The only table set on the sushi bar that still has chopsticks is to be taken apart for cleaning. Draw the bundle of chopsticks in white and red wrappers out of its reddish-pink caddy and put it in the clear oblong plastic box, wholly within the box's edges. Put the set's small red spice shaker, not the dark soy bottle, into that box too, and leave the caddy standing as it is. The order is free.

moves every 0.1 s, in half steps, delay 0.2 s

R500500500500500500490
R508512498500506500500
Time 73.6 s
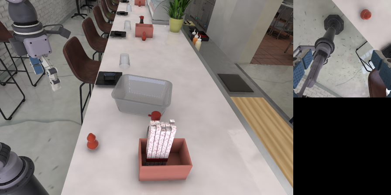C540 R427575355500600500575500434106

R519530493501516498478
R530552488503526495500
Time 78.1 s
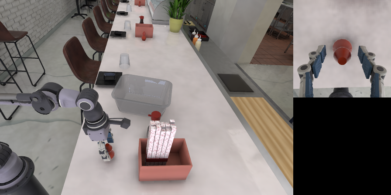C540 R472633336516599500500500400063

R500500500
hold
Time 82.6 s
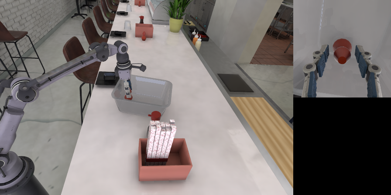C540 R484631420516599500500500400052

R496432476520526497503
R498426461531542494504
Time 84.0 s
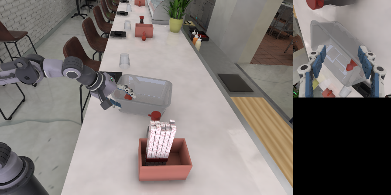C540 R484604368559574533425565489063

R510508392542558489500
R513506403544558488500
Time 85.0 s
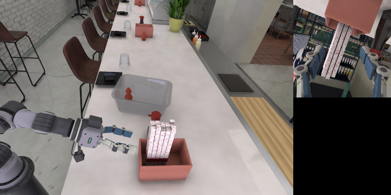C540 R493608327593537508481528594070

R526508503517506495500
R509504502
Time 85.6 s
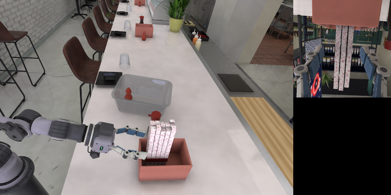C540 R501610327595530506492504600070

R533516508506504498500
R543522505
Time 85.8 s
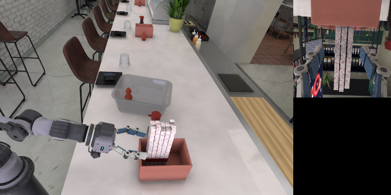C540 R502611327595530506493502600070

R538518502
R525512501
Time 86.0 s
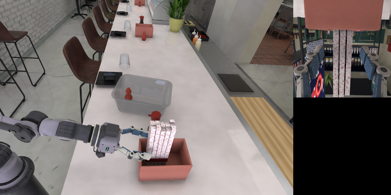C540 R506613328596529505495500600070

R513506501
hold
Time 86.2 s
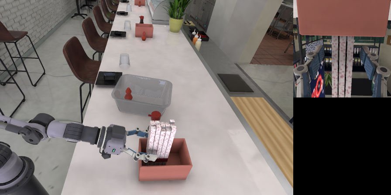C540 R510614328596529505495500600070

hold
hold
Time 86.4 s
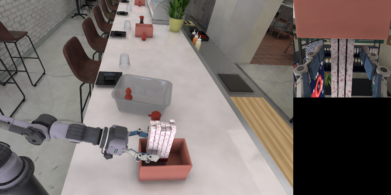C540 R511615328596529505495500600070

R500500500502500499461
hold
hold
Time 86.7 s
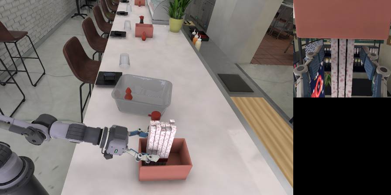C540 R511615328596529505495500600070

hold
hold
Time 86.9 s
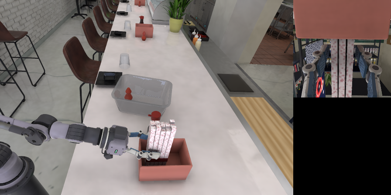C540 R511615328596529505495500600041

hold
R502486501498500501500
R505460503496500499500
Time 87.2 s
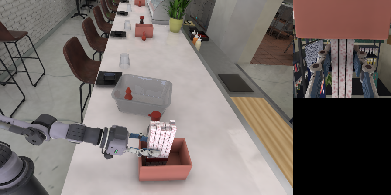C540 R511615328596529505495500600037

R514434513489496499500
R525416524477488498500
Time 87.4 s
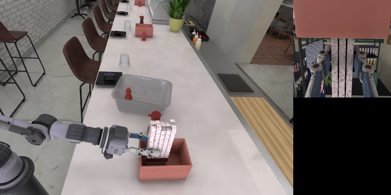C540 R511614328596529505495500600037

R531412539464482497500
R529420552453476496500
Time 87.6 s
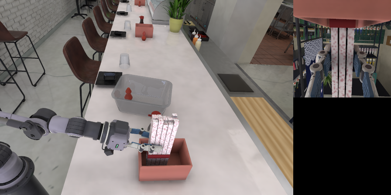C540 R512607329596529505494504600037

R516440560445472494500
R500460562443468495500
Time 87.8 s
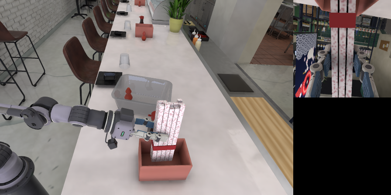C540 R516597333595530507487517598037

R487478561443468497500
R479492561444468499500
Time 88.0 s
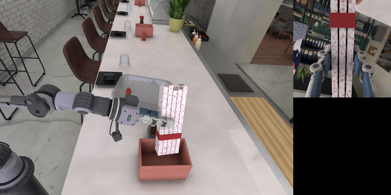C540 R518590339595531511478536591037

R475500561444466499500
R473504561446464500500
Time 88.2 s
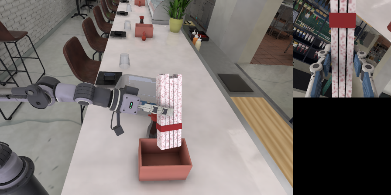C540 R517588346593533516468555577037

R475508561446462500500
R479510561446460500500
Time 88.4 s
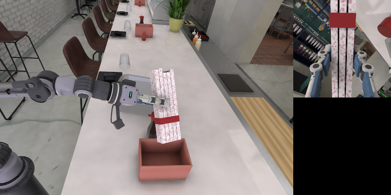C540 R514588353591536520460569560037

R483510560448460499500
R485512558451460501500
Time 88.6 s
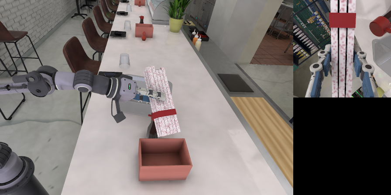C540 R512589359588541524452579538037

R486514557451458501500
R488514557452456500500
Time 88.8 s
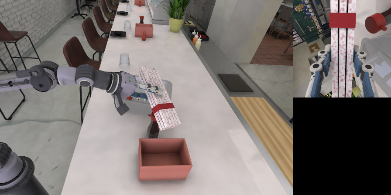C540 R510590366584546529448584515037

R490514555452454500500
R489516553452454500500
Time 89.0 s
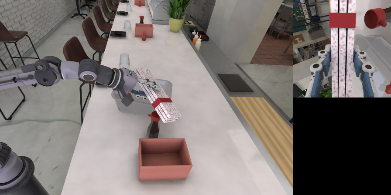C540 R508591372579553532447585491037

R491518550454454500500
R490518548456454497500
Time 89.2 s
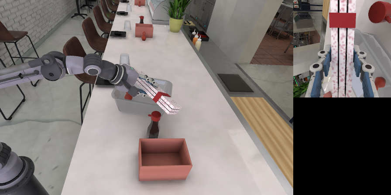C540 R507593378573559535451581467037

R490516546456452497500
R488516547456452499500
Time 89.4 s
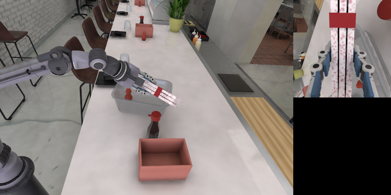C540 R506595383566565536458573446037

R486516547456452499500
R485514545456452497500
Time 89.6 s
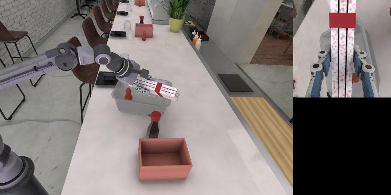C540 R505596388561571536470562428037

R483512546456452499500
R481512546456452499500
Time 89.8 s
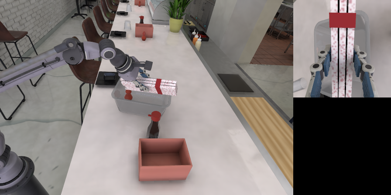C540 R503598393554577534485549414037

R481514546459454501500
R483518544463456502500
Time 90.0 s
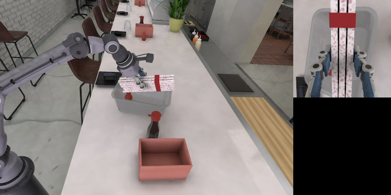C540 R502600398548582531501534406037

R487524535468464504500
R493532527475476509500
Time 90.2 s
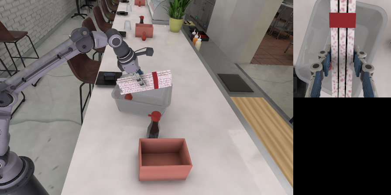C540 R500601403543587525518519403037

R498530517484486509500
hold
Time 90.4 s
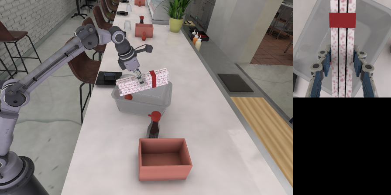C540 R498603407539590520532507405037

hold
R500500500500500500500
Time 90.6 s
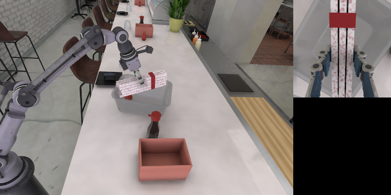C540 R498607409534593516537502407037

hold
R502508501
R507522502498500501500
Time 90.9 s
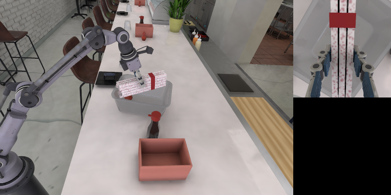C540 R498607409534593516537502407037

R511538501497500503500
R509550504497500505500
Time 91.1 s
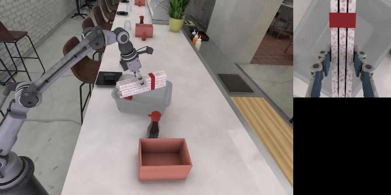C540 R498608410534593515538502407037

R507558502496500507500
R504562501496500507500
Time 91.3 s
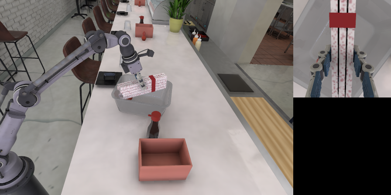C540 R499612410533593514538501407037

R502558501496500507500
R501548502497498505500
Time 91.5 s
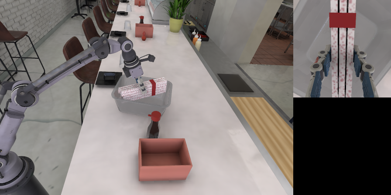C540 R500618410531594513538501407037

R501536502497498503500
R501526502499500502500
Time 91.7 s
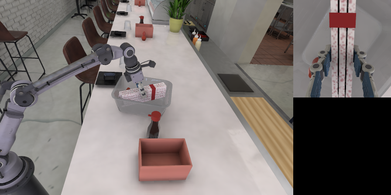C540 R501625410529595512538500407037

R500516500
hold
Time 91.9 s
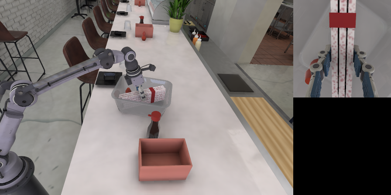C540 R501629411527596511538500408037

R500502500500500500519
R500500500
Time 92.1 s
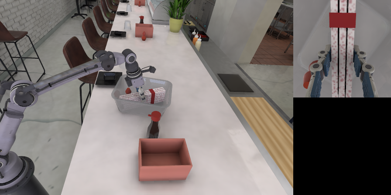C540 R501631411527596511538500408037

hold
hold
hold
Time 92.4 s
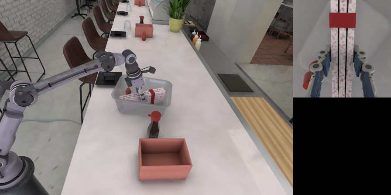C540 R501632411526596511538500408037

hold
hold
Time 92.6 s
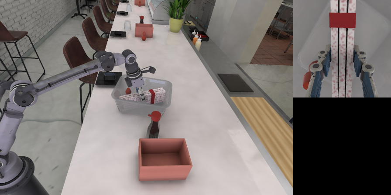C540 R501631411527596511538500408039

hold
hold
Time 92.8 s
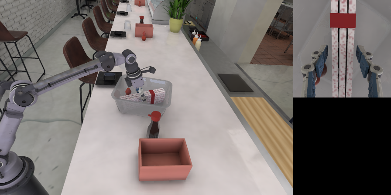C540 R501631411527596511538500408056

hold
R496478499499500498500
R493452498501500496500
R491430496504498493500
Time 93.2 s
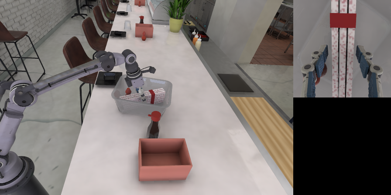C540 R501631411527596511538500408056

R488418493505498488500
R480408489505500488500
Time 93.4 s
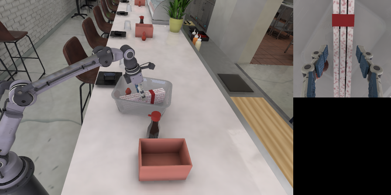C540 R500625410529595511538500408056

R471408485504500491500
R458426476501500498500
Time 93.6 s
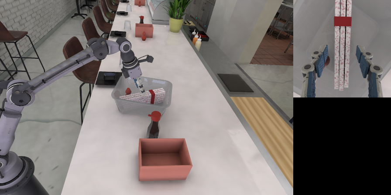C540 R498615409532594513539500408056

R449452470498500507500
R453476471495502512500
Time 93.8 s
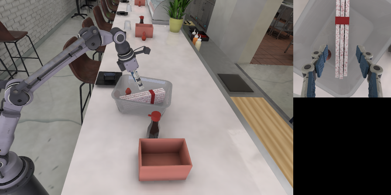C540 R494606408535593514539500408056

R465494478493502512500
R480502489496500509500
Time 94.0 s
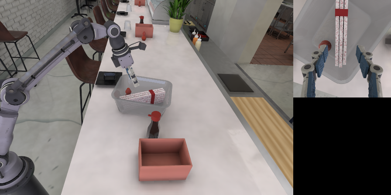C540 R489601404532594513539500408056

hold
hold
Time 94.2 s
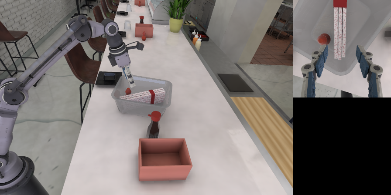C540 R485601402528595511538500408056

hold
hold
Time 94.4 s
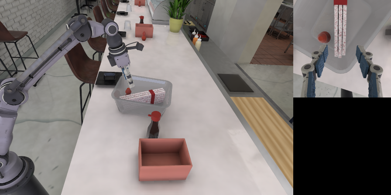C540 R485601402527596511538500408056

hold
hold
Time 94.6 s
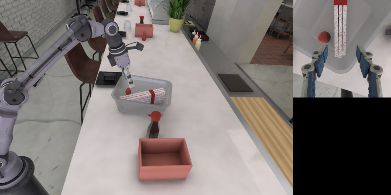C540 R485601402527596511538500408056

hold
hold
